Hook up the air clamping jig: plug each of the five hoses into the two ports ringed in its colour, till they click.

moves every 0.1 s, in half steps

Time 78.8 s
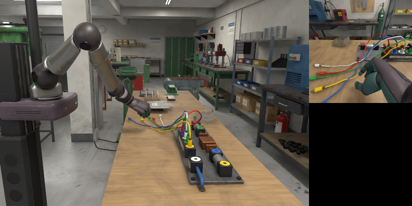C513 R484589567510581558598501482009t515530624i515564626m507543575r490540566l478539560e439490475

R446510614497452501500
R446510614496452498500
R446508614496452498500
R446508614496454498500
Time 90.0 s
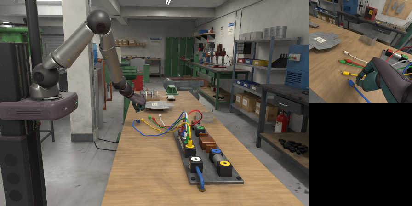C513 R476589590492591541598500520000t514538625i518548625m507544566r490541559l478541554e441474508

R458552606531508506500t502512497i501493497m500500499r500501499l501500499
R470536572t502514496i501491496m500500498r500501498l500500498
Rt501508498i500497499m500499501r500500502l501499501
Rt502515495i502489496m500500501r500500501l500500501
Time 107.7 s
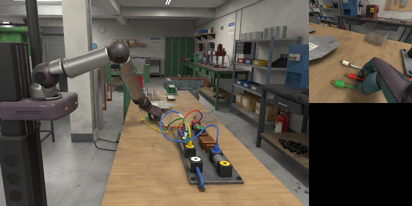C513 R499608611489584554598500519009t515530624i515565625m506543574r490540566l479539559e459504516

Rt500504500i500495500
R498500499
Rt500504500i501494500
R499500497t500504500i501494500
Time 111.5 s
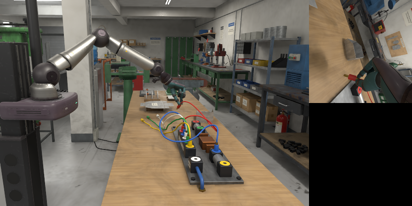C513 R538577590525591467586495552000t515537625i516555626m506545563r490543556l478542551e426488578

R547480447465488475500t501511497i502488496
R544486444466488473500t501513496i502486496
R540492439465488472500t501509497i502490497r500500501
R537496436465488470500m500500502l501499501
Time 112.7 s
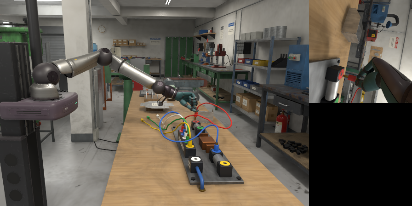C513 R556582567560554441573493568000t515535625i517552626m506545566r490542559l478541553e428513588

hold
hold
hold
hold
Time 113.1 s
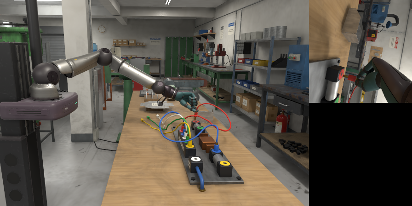C513 R556582567560554441573493568000t515535625i517552626m506545566r490542559l478541553e428513588

hold
hold
hold
hold
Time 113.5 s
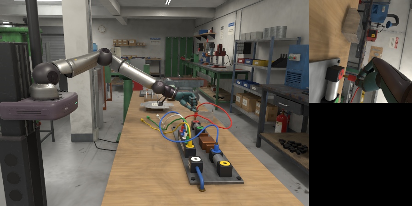C513 R556582567560554441573493568000t515535625i517552626m506545566r490542559l478541553e428512588

hold
hold
hold
R498506499493502488500
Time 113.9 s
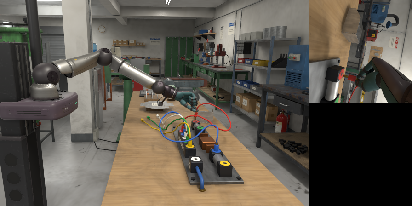C513 R556582567560554441573493568000t515535625i517552626m506545566r490542559l478541553e428512588

R496510503487502476500
R496514509488500479500
R496508509493498486500t501513497i501491497
R497508501t501511497i501492497
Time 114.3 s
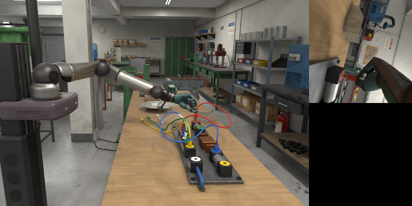C513 R556583568565543437573489568000t515535625i517552626m506545566r490542559l478541553e422530595

R497512496
R497514496500496500500
R495516496500492500500t501513497i501492498
R494516493500488500500
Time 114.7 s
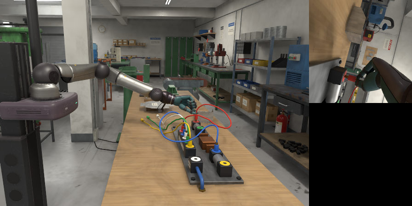C513 R556586567567542439571489570000t514534626i517551626m506545566r490542559l478541553e422531595

R494520490500486500500i501492497e523468484
R494522488500486500500t503513496i502488496e524468483
R493524488499486502500t504513496i503486495m500500499r500500499l500500499e524474483
R492526489501486503500t504514496i503484495m500500498r500501498
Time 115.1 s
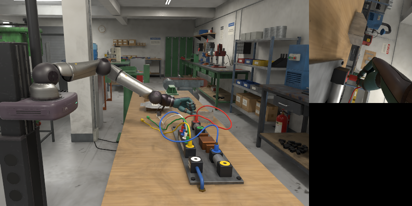C513 R556588567572542445564488576000t512538625i516555627m506545566r490542559l478541553e425526592

R491526487501486503500t504511497i502486496
R492530485501486503500m500499500r499500500
R492534485498486504500t504510497m500500502r500499501l501500501
R494536484498488504500m500500502r500499502
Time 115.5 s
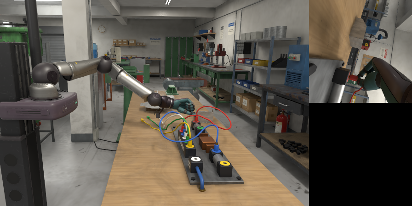C513 R555589567578541452557487581000t511539625i516556627m506544565r490542558l478541553e428523590

R494536484500492504500
hold
R498528486499500506500
hold
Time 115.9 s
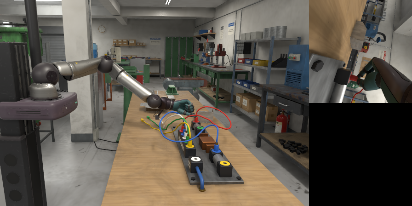C513 R554590567580541456553486584000t511539625i516556627m506544566r490542559l479541553e430523589

hold
hold
hold
R499510493
R499496497m500500501l500500501
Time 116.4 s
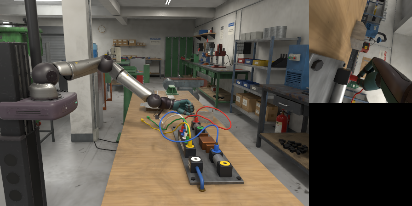C513 R554590567580541456553487584000t512539625i516555626m506544566r490542559l479541554e430522589

R498494499t504505498i501492497m500499502r500500502
R494492499t503496499i500504499m500499505r500499505l501498503
R482488505t503491499i499512499m500500506l500499503
R471480515501502503500t502490500i498515500m500500506r500499505
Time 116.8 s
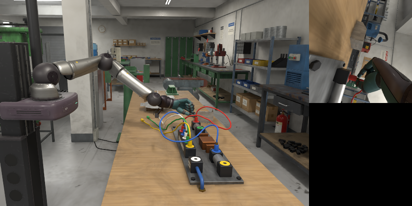C513 R553589567578543455554489583004t515532624i516560625m506544572r490541564l479539557e429519589

R470470539506504510500i499511499m500500502r500500502l500500502
R479468559511508519500t500497500i500504500m500500501r500500502
R491470566518512526500l500500502
R496476564522514533500t500502500i500499500
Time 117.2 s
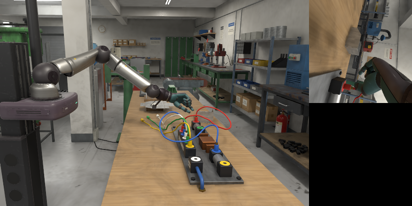C513 R550585576572552455558489581013t515527624i515567625m506544574r490540566l479539558e425509589

R489482557525516536500t500507499i500496499r500500499
R475484552526516534500t500502500i500497500r499500500
R461486546528516535500t500503499i500497499r500500499
R452488541528516533500t500498500i500500501r500500501
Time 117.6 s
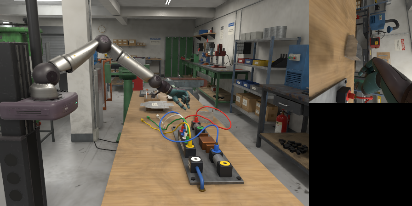C513 R544583587552575459569491571007t515532624i516564625m506544574r490540566l478539559e428495581

R448490535529514532500
R446494534529516532500t500498501
R449498533532516531500
R451500534532516531500r500500499
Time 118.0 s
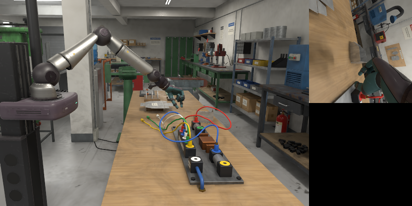C513 R535583594532590470578493563010t515529625i516565626m506544574r490540567l478539559e429485572

R452502535533516529500
R454502536534518527500
R453506538536518526500
R457508539536518526500
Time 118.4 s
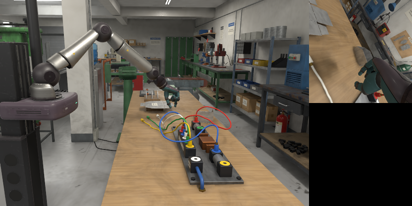C513 R526584602514598488585494553010t515529625i516565626m506544574r490540566l478539559e431481566

R459510540537518524500
R461512541535518523500
R461514541536518522500
R461516541537518520500
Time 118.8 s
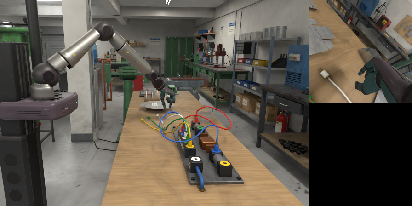C513 R518587610499600509591497542010t515529625i516565626m506544574r490540566l478539559e435480560

R462516542540518519500
R464516543541518517500
R462518542541518517500
R462522542539518516500
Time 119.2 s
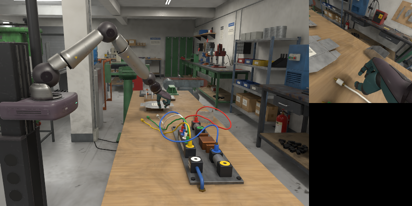C513 R512590619491594533595498530010t515529625i516565626m506544574r490540566l478539559e441481551

R463530540540518514500
R468538536539518512500
R476544522527514508500
R489544510516508503500
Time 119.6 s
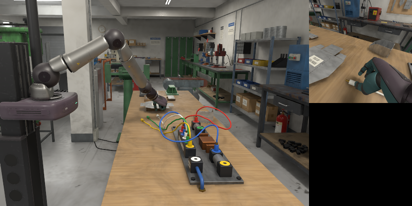C513 R507597626489584552598500520010t515529625i516565626m506544574r490540566l478539559e451490541

R495530502506502501500
hold
hold
hold
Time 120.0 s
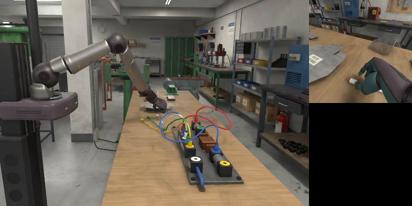C513 R507600626489584554598500520010t515529625i516565626m506544574r490540566l478539559e454495538

R496522498
R496544498
R497550496
R499536497t500506500i500493500
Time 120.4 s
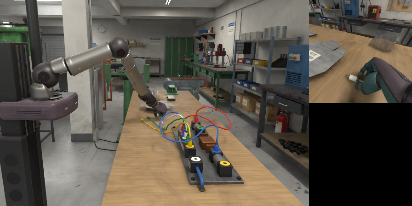C513 R506606626489584554598500520010t515529625i516565626m506544574r490540566l478539559e456500538

R497518496
R496508498t500506500i501493500
Rt500505500i501493500
R498502499t499505500i501493500
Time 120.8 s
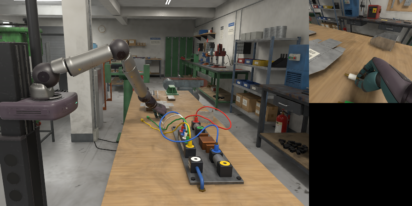C513 R506609626489583554598500520000t516535625i516557627m506544574r490540566l478539559e457502537

Rt499503499i500495499
Rt499508497i501492497
Rt500513496i502487496m500500497r500500497l501500498
Rt500516495i503484494
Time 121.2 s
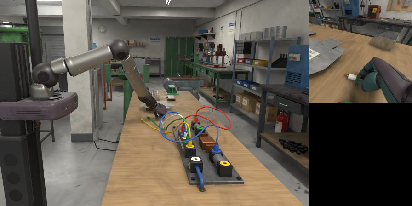C513 R506609626489583554598500520000t516536625i516555626m506544572r490540564l479540558e457502538

Rm500500497r500500497l501501497
R498498499m500500497r500500497
R496482498i502485495m500500497l500500498
R498462495497498496500m500500497r500500497l500500498
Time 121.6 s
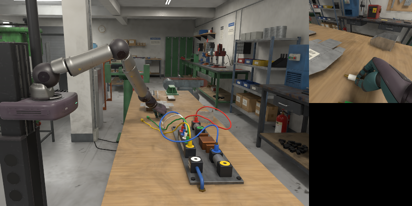C513 R506607626489584554598500520000t516536625i517554626m506544569r490540561l479540555e457502538

R503438470493494486500t499511497i501489496m500500497l500500498
R509428440489492473500t500509497i501492497m500500497r500501497l500501498
R517430408484492464500r500501499
R521440390482492458500t500511497r500502499
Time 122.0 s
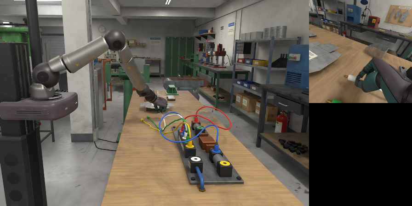C513 R508597617499587548596488524000t515534625i517552626m506544566r490541559l478541553e453491532

R523446381482492458500m500500501r500501500
R523450378482492458500t500513497i501492498
R523450376484494459500i501493498
R523450376483496461500t500512497r499500501l500499501
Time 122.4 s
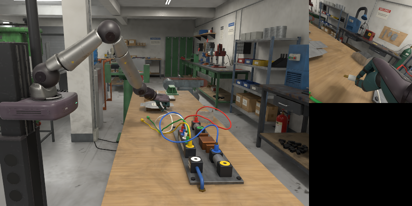C513 R515587593523590538588464532000t515535626i516554626m506544566r490542558l478541553e449483518

R523450376485498462500
R523450376486500465500
R523452376487500467500e469480425
R526452375486500469500e465480428
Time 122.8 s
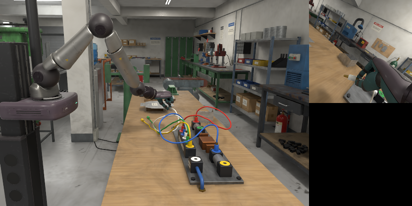C513 R520578570542586530578449536000t515535626i516554626m506544566r490542559l478540554e444478505

R526452375484502473500e463482434
R525452377485502475500e461480442
R525452377484504477500e460480445
R527450378483504479500e459480452
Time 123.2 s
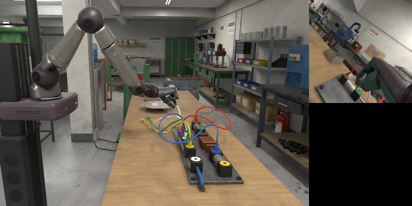C513 R526570548555581521570441540000t515535626i516554626m506544566r490542559l478540554e437474494

R528450376482504482500
R528450376480504486500
R530452377479504488500
R532452380478504490500
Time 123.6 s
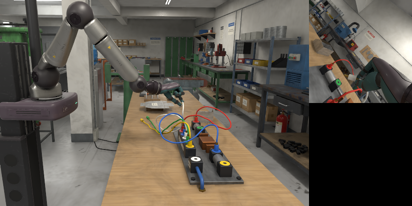C513 R532561526563577510566440546000t515535626i516554626m506544566r490542559l478540554e429470487

R539454381476504491500
R547456383474504494500
R558460386470504497500
R568466390470502499500
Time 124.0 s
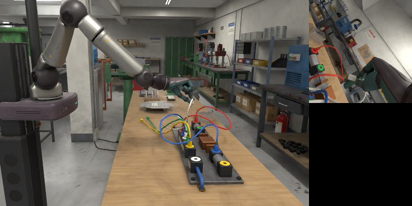C513 R541553504565576496565447554000t515535626i516554626m506544566r490542559l478540554e425470482

R564482389468502498500
R550500384465500499500t501512497i502490497
R523522382462500500500t501513496i502488496m500500499r500500499l501501499
R496540383460498501500t501514496i502487496m500501498r500501498l501501498
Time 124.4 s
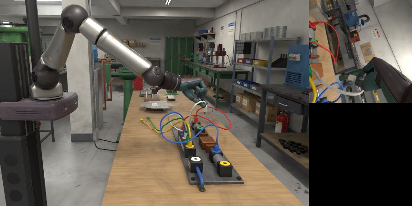C513 R550554483566573480565459564000t515535626i516554626m506544566r490542559l478541554e427475477

R471558389458498500500i502488496
R456564393456496499500t500511497i501491497r500500499e497520470
R450570396456494499500t500511497m500500501r500500501l500500501e494522466
R448572400455494501500e496526467
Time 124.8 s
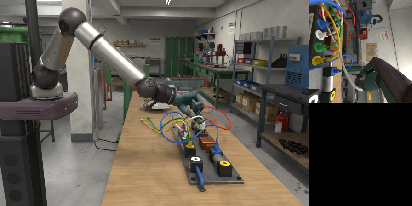C513 R543566463567565463563478575000t515535626i516553626m506545565r490542558l478541553e426478472

R454578416460492501500m500499502r500500501
R462580435467494500500
R477572460480496500500
R490558484
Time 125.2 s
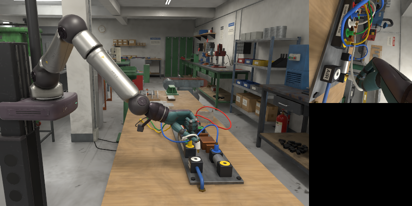C513 R537579451568557454560492580000t515535626i516553626m506544567r490542559l478541553e428484467

R496534498
hold
hold
hold
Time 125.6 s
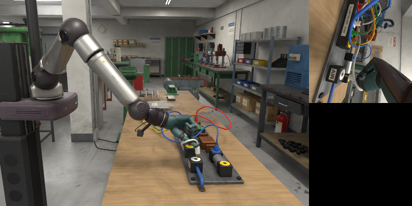C513 R537583451568557454560492580000t515535626i516553626m506544567r490542559l478541553e429487467

hold
hold
R498498504
hold
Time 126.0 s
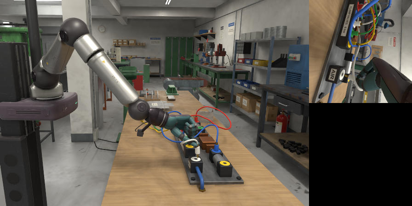C513 R537583452568557454560492580000t515535626i516553626m506544567r490542559l478541553e429487467

R498498504
hold
hold
R497498505495500511500
R498498508491500520500
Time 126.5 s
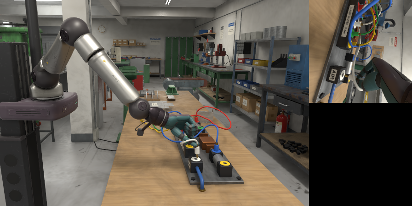C513 R537583452567558454560494580000t515535626i516553626m506544567r490542559l478541553e429487467

R498500508490500517500
R497504505
R497510501
R497512501500498500500
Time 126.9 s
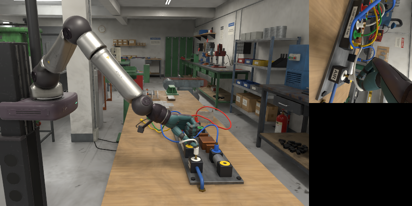C513 R537584453563561451560502580000t515535626i516553626m506544567r490542559l478541553e431485470

R498516499500496500500
R496516498500492500500
R495516496500488500500
R494518495500486500500l501499500
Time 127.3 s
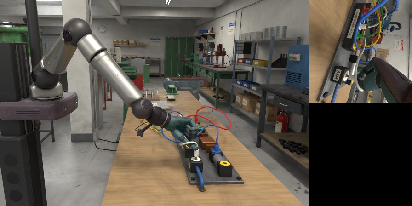C513 R537586452565561454557502582000t514535626i516553626m506544567r490542559l478541553e431487469

R492522494500484500500t501513496i502490497
R492526494501484503500t502514496i502489496m500501498r500500499l500500499
R493522492501486503500t502515496i502488496r500501498
R494526490501486503500t503516495i503486495m500500497l500501498
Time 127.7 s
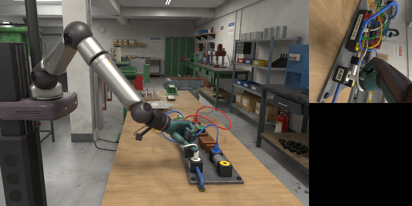C513 R537588452569561461548501588000t513536625i516554626m506545565r490543558l478541553e432490468

R492532489499486502500t503517495i503484494m500500498r500501498
R493536488499486502500e507532486
R493538488500488504500t503516495e507532486
R494532488500492504500e507526490
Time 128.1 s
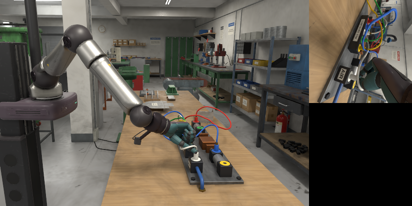C513 R536590452573560467540501592000t513538625i516556627m506545563r490543556l478541551e433493466

R496532489500496504500
hold
hold
hold
R499512497
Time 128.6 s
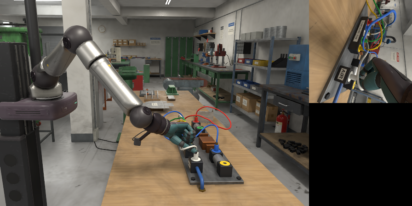C513 R536590452574560469539501592000t513538625i516556627m506545563r490543556l478541551e433494465

R499496502
R499492502t503508497i502489496m500500502r500499502l500500501
R496492503t502498499i500501499m500499507r500496504l501498503
R484486506t501491499i499510499m500499509r500498508l501498507
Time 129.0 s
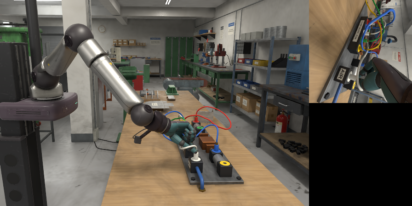C513 R536589452572561468539501592000t514536625i516556626m506544566r490541558l478541553e433492467

R467476513t501490500i499511499m500500504r500499507
R447452523501502503500t500489500m500500502
R438428528503506508500t500491500m500500502r500500502l500500502
R452396526508510515500t500493500m500500502
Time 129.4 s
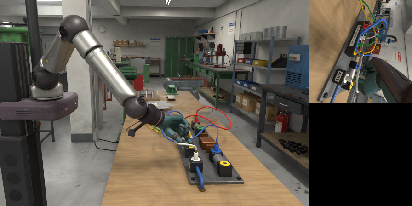C513 R529582455571563468540502592013t515527624i515566625m506544572r490540565l479539559e427482469

R475378519512516521500t500501500i499500500m500500503r500500501
R494366517513518524500t500508499i500495499m500500501r500500499
R500366520514518527500t500505500i500497500m500500501r500500501e481428591
R494372537515518525500t500503499i500496499r499500500
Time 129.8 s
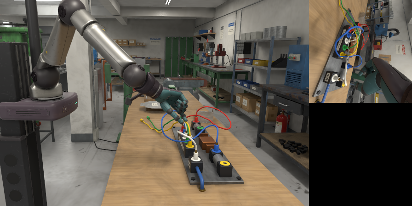C513 R525560458558574466549501587008t515530624i515564625m507544574r490540565l479539559e423466485

R486388558517518526500t500498500i500501500r500500501
R480420588517520524500t500503499i500497499r500500499
R475456610517520524500t501507499i501493499m500500497r500500497l500500498
R471492621517520524500t501510498i501490498r500500497l501500497
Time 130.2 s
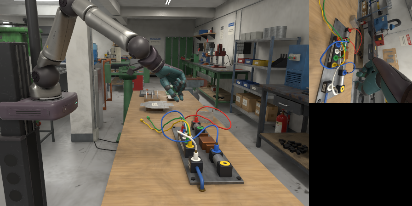C513 R522545472543585468558501581005t515533623i516561624m507544573r490540565l479539559e418457500

R469512625517518524500m500500497r500500497
R470524623518518522500t499493502i499507502m500500502r500500502l500500502
R469528622519518520500r500500502l500500502e490488544
R469530621521518521500e490492540
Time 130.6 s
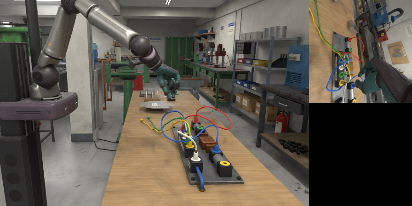C513 R516548494527593474567501574005t515532624i516561625m507544573r490540565l479539559e415453511

R469530622521518521500m499500501r500500501l500500501e495494538
R469530622522518519500r500500501
R469532622522518519500
R469534621522518519500
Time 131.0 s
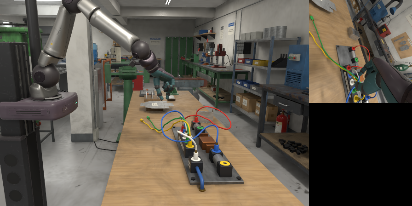C513 R510554517513598485575501566010t515529625i515563626m506544574r490540566l478539559e414452518

R472536620523518517500
R472538620523518517500
R473540618524518516500
R476542617524518516500e521512521
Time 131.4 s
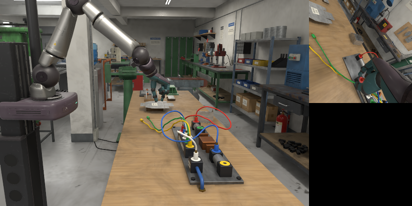C513 R505561539500600498582501558010t515529625i515563626m506544574r490540566l478539560e416453524

R476544617526518515500e525516516
R478548616526518515500e533520515
R479548614527518513500
R478550616525516512500
